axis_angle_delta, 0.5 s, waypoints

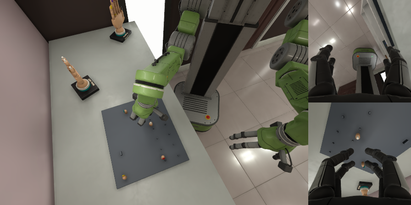R 529 -325 96, -7 -16 -98, 93 -37 0, 26, tips 19 -21 147, 18 21 147, -18 21 146, -18 -20 146. L 562 106 101, 0 0 -100, 0 -100 0, 126, tips 18 74 147, 18 -74 147, -18 -74 147, -18 74 147. Base. Camera 752 -218 638, -47 -13 -87, -24 97 -1

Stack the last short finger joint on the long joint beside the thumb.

right position: 0.4 1.7 -2.0; rotation: 0.86 -0.52 0.03 0.3; gripper: 2.6; thumb: 0.0 0.0 0.0; index: 0.0 -0.1 -0.1; middle: 0.0 0.0 0.0; ring: 0.0 0.1 0.0
left position: 0.0 0.0 0.0; rotation: -0.73 -0.68 0.08 0.1
base: 0.1 0.0 0.0
